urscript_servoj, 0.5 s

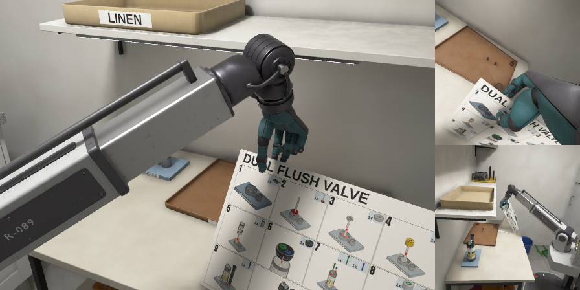R joints 18 114 183 10 -97 -27, 666 -167 258, -29 -6 -96, 94 19 -29, 42, tips 15 19 122, 24 76 123, 6 76 123, -8 31 78, -18 32 70. Torso joints 508. Base. Camera 119 -657 661, 57 69 -44, 76 -65 -1
servoj([0.3215, 1.9961, 0.183, 0.1690, -1.6880, -0.4726])
rq_move(140)
set_thumb([0.015, 0.019, 0.122])
set_index([0.024, 0.076, 0.123])
set_middle([0.006, 0.076, 0.123])
set_ring([-0.008, 0.031, 0.078])
set_little([-0.018, 0.032, 0.070])
set_torso([0.508])
set_base([0.000, 0.000, 0.0000])

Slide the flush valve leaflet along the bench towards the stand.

servoj([0.3214, 1.9963, 0.182, 0.1685, -1.6883, -0.4726])
rq_move(192)
set_thumb([0.015, 0.027, 0.122])
set_index([0.024, 0.062, 0.123])
set_middle([0.006, 0.066, 0.123])
set_ring([-0.008, 0.031, 0.077])
set_little([-0.017, 0.032, 0.070])
